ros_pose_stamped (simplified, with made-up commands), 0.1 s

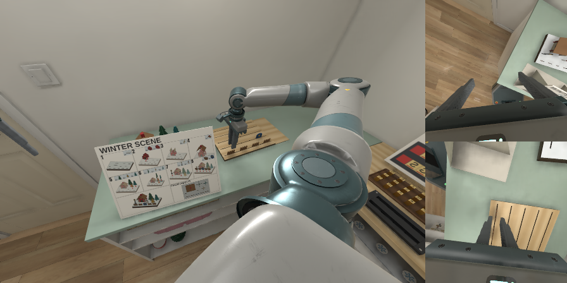R 393 -517 91, 0 0 -100, 91 -41 0, 22. L 684 160 308, -1 1 -100, 9 -100 -1, 128. Base. Head -47 44. Camera 110 -62 623, 49 -53 -70, -73 -68 0
right_pose: {position: {x: 0.3932, y: -0.5167, z: 0.0906}, orientation: {x: -0.841, y: -0.541, z: 0.001, w: 0.001}}
right_gripper: {position: 0.0223}
left_pose: {position: {x: 0.6837, y: 0.1597, z: 0.3084}, orientation: {x: -0.999, y: -0.044, z: 0.002, w: 0.003}}
left_gripper: {position: 0.1280}
base: {forward: 0.0000, left: 0.0000, turn_left: 0.000}
head: {pan: -0.822, tilt: 0.769}

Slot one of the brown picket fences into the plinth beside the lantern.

right_pose: {position: {x: 0.3914, y: -0.5174, z: 0.0652}, orientation: {x: -0.841, y: -0.540, z: 0.001, w: 0.000}}
left_pose: {position: {x: 0.6836, y: 0.1598, z: 0.3085}, orientation: {x: -0.999, y: -0.044, z: 0.002, w: 0.003}}
base: {forward: 0.0000, left: -0.0001, turn_left: 0.000}
head: {pan: -0.819, tilt: 0.769}
